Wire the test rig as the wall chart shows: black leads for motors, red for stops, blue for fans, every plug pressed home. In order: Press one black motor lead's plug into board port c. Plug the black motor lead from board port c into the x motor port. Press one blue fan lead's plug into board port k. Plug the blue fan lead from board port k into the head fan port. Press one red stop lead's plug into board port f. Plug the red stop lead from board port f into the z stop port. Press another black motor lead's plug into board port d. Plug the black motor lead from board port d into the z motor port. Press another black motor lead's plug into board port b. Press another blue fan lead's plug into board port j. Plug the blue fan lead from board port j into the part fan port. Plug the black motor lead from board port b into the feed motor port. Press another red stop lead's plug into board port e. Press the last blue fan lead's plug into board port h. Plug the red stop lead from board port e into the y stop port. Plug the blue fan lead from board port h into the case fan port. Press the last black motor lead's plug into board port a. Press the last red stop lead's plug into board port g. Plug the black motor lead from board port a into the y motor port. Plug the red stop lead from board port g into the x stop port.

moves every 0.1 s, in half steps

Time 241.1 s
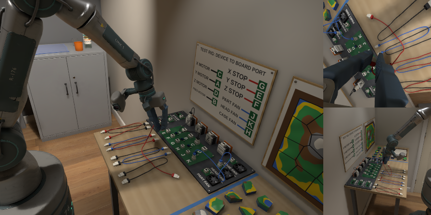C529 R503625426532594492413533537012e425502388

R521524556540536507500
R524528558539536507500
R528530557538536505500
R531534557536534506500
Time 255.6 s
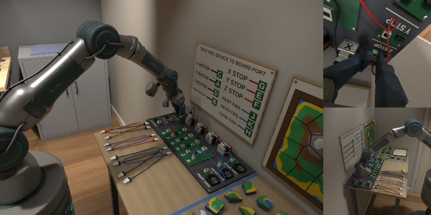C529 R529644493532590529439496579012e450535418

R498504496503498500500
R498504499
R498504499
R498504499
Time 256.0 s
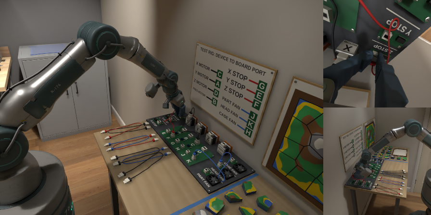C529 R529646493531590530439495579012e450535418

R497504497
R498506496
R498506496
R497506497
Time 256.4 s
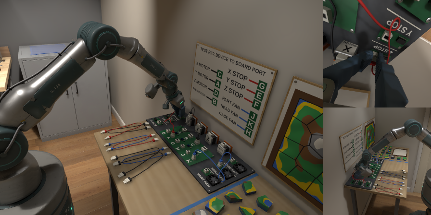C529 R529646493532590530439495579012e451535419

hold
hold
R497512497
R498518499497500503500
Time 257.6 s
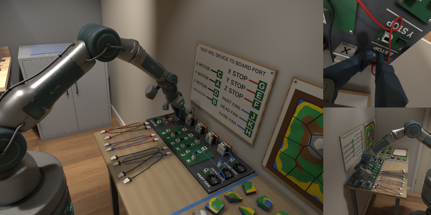C529 R529648493532590529439496579012e451537419

R498512496
R498498496497500503500
R498494496499500502500
R498492496500500500510
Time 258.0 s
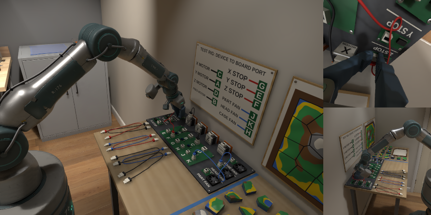C529 R529648493531591529439496579012e451537419

R498492496500500500506
hold
hold
hold
R497494500
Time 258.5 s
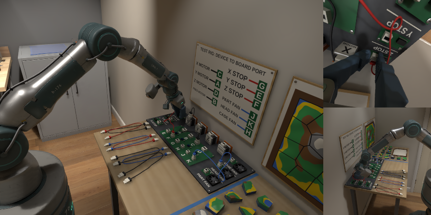C529 R529647493530591528439496579018e451536419

R494488500
R491474498501500498500
R489458491503498497500
R485436484498494499500
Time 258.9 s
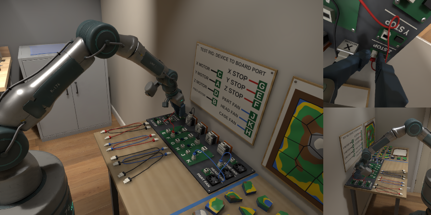C529 R528643492531590529438496579018e449533417

R480416474490490502500
R472400459478486507500
R464394441469484510511
R456402418463482515500
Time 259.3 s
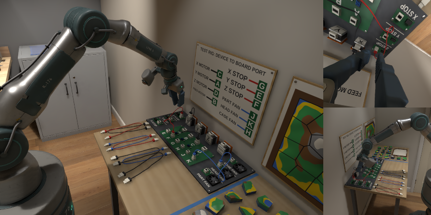C529 R523624485526595520431503573018e443523412

R448418399462484520500
R446440384459488523500
R443458375459492526500
R438476371459496529500
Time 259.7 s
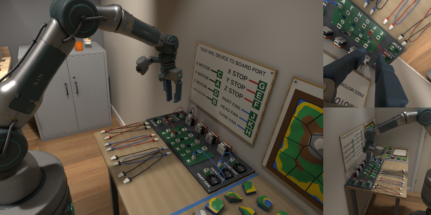C529 R513611463510599496424511564029e439516405

R437490370459498531500
R438502368460500534500
R437512369461502536500
R436522371463504538500
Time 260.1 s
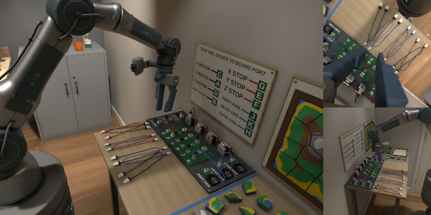C529 R500611436488595470421509561029e439514401

R438530374462504540500
R440540375462506544500
R440548380463508546500
R443558385464510548500
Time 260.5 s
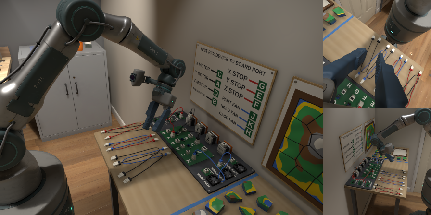C529 R488619412461577450422502563029e446518399

R445562391465512550500
R452568403469512549500
R458568418472510545500
R466566436479508535500
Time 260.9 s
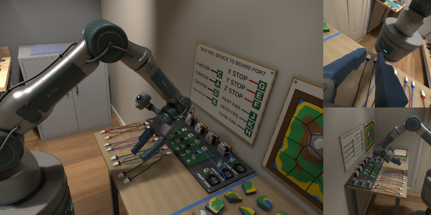C529 R479632392435547440429491570029e462533400

R473558454486506525500
R484546472493504515500
R492534484495502509500
R496522492
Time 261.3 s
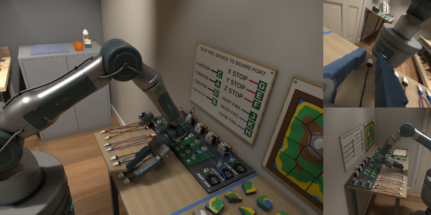C529 R475642385428533439433487573029e470545400

R495512494
hold
R497500498
hold
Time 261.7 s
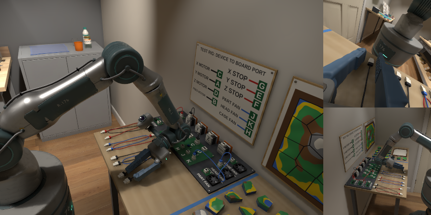C529 R474644385428533439433487573029e471546400

hold
hold
R497500498501500498493
R497506498
R496508499501500498500
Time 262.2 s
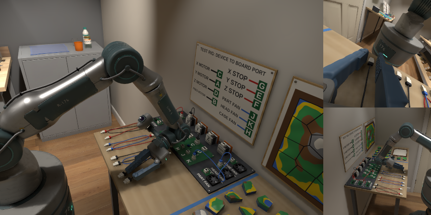C529 R474645385428533439433487573022e471546400

R495510496
R492508494
R493508492
R493508492
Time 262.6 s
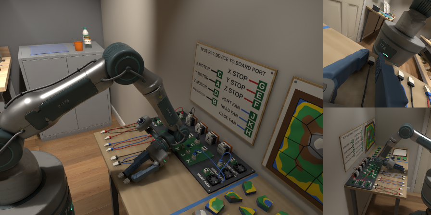C529 R473647384428534439433487573022e472547400

R493508492
R494506495
R494504495
R494504495
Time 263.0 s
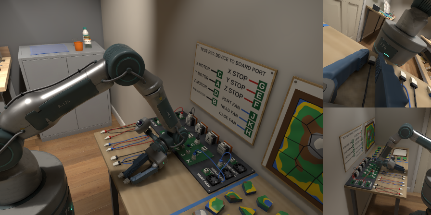C529 R472649383428534439433487573022e472548400

R495504494
R495506494
R498498499
hold
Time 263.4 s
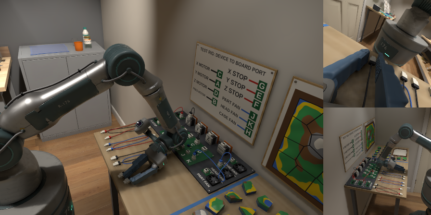C529 R472649383428534439432487573021e472548400

hold
hold
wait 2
R497498498503500500478
hold
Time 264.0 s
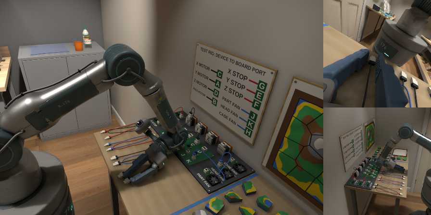C529 R472649383428534439433487573022e472548400

R498500499
R500500497
hold
hold
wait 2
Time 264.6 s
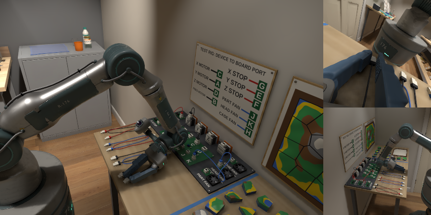C529 R472649383428534440433486573014e472548400

R501488498
R506476502
R522458511507500490500
R540446523516502479500
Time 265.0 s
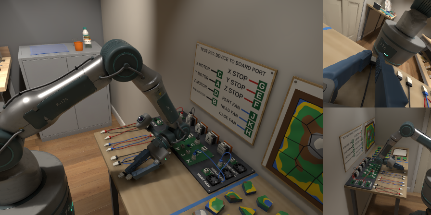C529 R476644385429539441432487572014e470544399

R567442537524506468500
R588446550529508461500
R601454558531506461500
R604460560530506460500
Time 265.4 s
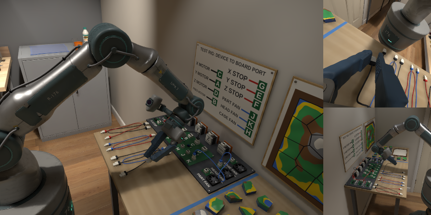C529 R491635394439564453432490573014e464533395

R606468561530506458500
R608472562532506457500
R606478560534506455500
R605482559534508455500
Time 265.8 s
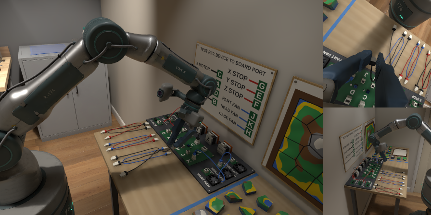C529 R516629409463589475433493574014e462529392

R600488556535508454500
R594494554535506454500
R587502545533506454500
R578508543532508455500
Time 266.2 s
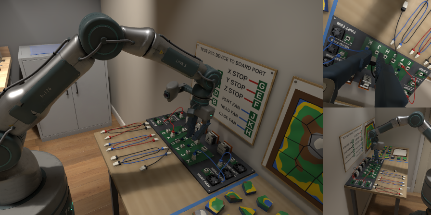C529 R535629420492600498435496576014e460526389

R567518539533508454500
R557526533533506456500
R544534524530506462500
R530540514523506469500
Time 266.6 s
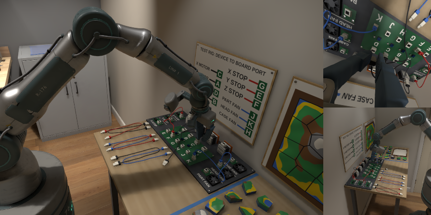C529 R547634426520596519438498578014e457522386

R516542509514504481500
R506540502
R500528500
R498516499
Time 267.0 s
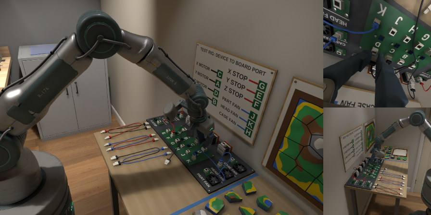C529 R549641427526594523439498579014e459524386

R497508497
R497506497
hold
hold
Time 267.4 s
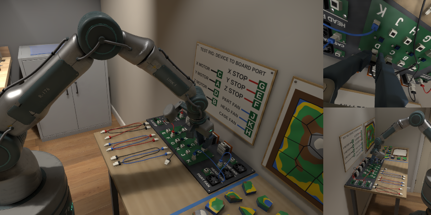C529 R548643427526594523439498579014e460525387

hold
R498498499
hold
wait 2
R497498497505498497500
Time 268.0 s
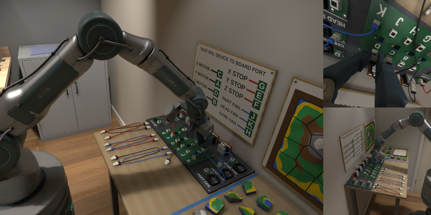C529 R549643427526594523438498579014e460525387

R497500497509496492500
R498502496511494491500
R498504496511496491500
R498506496505498494500
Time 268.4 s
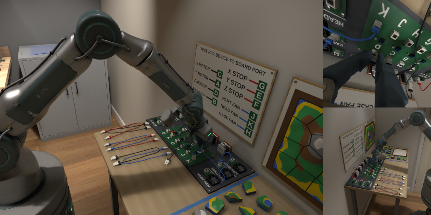C529 R548644427530590530436496577014e460524385

R499504499
R497504500
R499504499
R499506499
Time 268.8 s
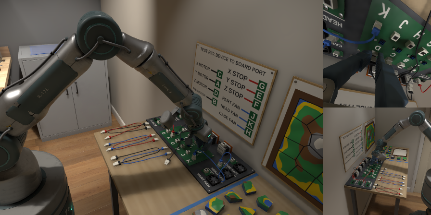C529 R549646427531590530436496576014e460524385

R499506499
R497506497
R499508499
R499510499
hold
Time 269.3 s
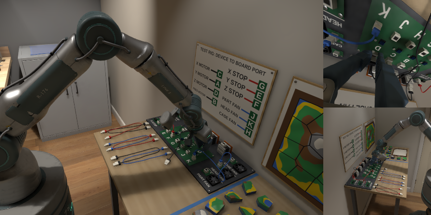C529 R549646427532590530436497576014e460524385

hold
R499512499
R499514499
R499516499500500503500
R499518499
hold
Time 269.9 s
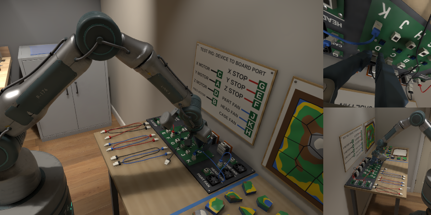C529 R549646427532590531436497576014e461525385

hold
R499520499
R499522499
R499524499
R499526499
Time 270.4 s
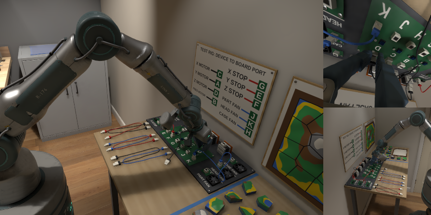C529 R549646427533589531436497576014e461525385

hold
hold
R497506497499500504500
R497490497500500503500
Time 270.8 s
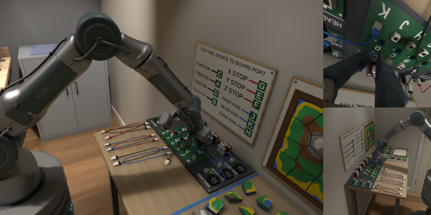C529 R548646427532590531436497576014e460525385

R497484497
R496482499
hold
hold
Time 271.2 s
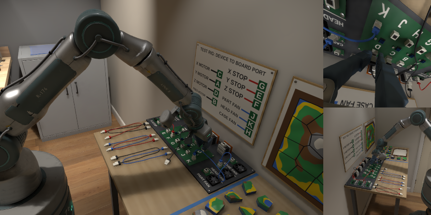C529 R548644427532590531436496576014e459523384

hold
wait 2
R499496499497500503500
R497496497496502507500
R497496497496502510500
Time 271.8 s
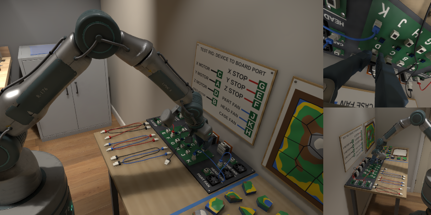C529 R548644427530591530436496577014e459523385

R497498497498502509500
R497500497497502506500
R497504497
R499504499
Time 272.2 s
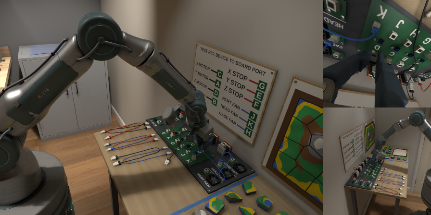C529 R548644427526593528437494578014e460525385

R499504499
R499504499
R499504499
R499504499
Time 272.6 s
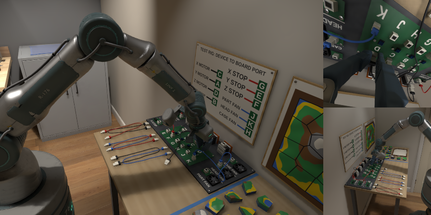C529 R548645427526593528437494578014e461525385

R499506499
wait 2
R499506499
R499508499
R499510499
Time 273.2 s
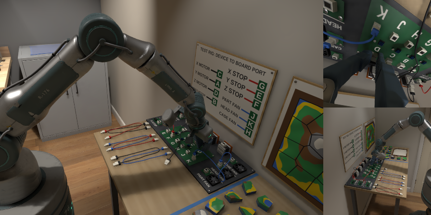C529 R548646427527592528437495578014e461526385

R499512499
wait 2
R499514499
R499516499
R499518499
hold
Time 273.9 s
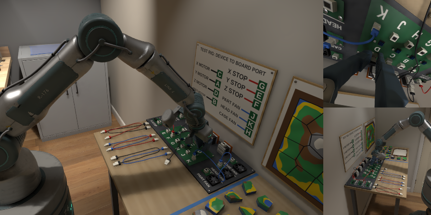C529 R548646427527592528437495578014e462526385

hold
R499518499
R499520499
R499522499
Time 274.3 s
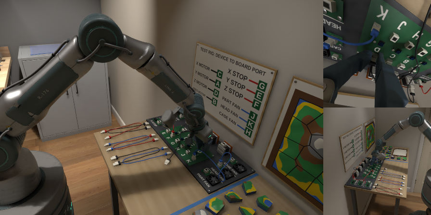C529 R548647427527592528437495578014e462526385

hold
R499518499
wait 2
R499510499
R499508499499500504500
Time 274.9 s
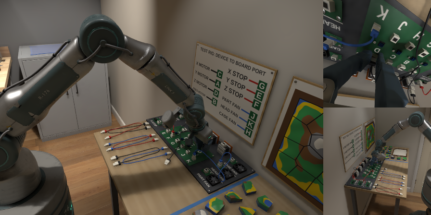C529 R548647427527592528437495578014e462526385

R499512499497500506500
R499520499
R499524499497500503500
hold
